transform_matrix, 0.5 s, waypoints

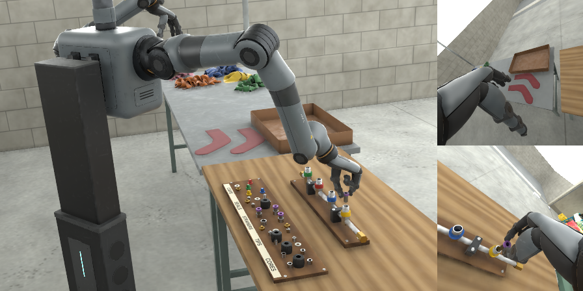R 359 -627 129, -2 -3 -100, 67 -74 1, 5, tips 16 30 124, 25 59 125, 6 44 63, -13 42 57. L 561 230 530, 0 0 -100, -100 0 0, 96, tips 17 13 122, 29 -106 123, 6 -107 125, -18 -107 121. Base. Camera -1036 -1279 841, 73 59 -34, 61 -79 -7
right matrix: 0.742 0.671 -0.016 0.359 0.670 -0.742 -0.032 -0.627 -0.034 0.013 -0.999 0.129; gripper: 0.005; thumb: 0.016 0.030 0.124; index: 0.025 0.059 0.125; middle: 0.006 0.044 0.063; ring: -0.013 0.042 0.057
left matrix: 0.000 -1.000 0.000 0.561 -1.000 0.000 0.000 0.230 0.000 0.000 -1.000 0.530; gripper: 0.096; thumb: 0.017 0.013 0.122; index: 0.029 -0.106 0.123; middle: 0.006 -0.107 0.125; ring: -0.018 -0.107 0.121
base: 0.000 0.000 0.000

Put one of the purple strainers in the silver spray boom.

right matrix: 0.742 0.670 -0.016 0.359 0.670 -0.742 -0.032 -0.627 -0.034 0.013 -0.999 0.106; gripper: 0.000; thumb: 0.019 0.039 0.122; index: 0.024 0.052 0.122; ring: -0.013 0.041 0.058
left matrix: 0.000 -1.000 -0.001 0.560 -1.000 0.000 0.000 0.230 0.000 0.001 -1.000 0.530
base: 0.000 0.000 -0.001
